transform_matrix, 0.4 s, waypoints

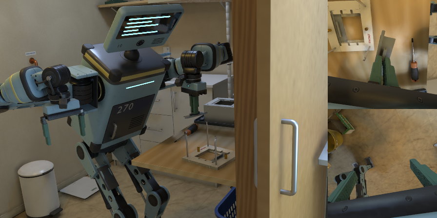R 295 -467 172, 0 0 -100, -19 -98 0, 110. L 455 27 163, -1 1 -100, -97 25 1, 5. Base. Camera 1327 -1033 542, -68 69 -26, 72 69 -7
right matrix: 0.982 -0.187 0.004 0.295 -0.187 -0.982 0.000 -0.467 0.004 -0.001 -1.000 0.172; gripper: 0.110
left matrix: -0.254 -0.967 -0.010 0.455 -0.967 0.254 0.007 0.027 -0.004 0.012 -1.000 0.163; gripper: 0.005
base: 0.000 0.000 0.000

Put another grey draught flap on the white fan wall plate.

right matrix: 0.982 -0.187 0.004 0.295 -0.187 -0.982 0.002 -0.467 0.003 -0.002 -1.000 0.172
left matrix: -0.036 -0.999 -0.002 0.534 -0.999 0.036 0.000 -0.027 0.000 0.002 -1.000 0.147; gripper: 0.000
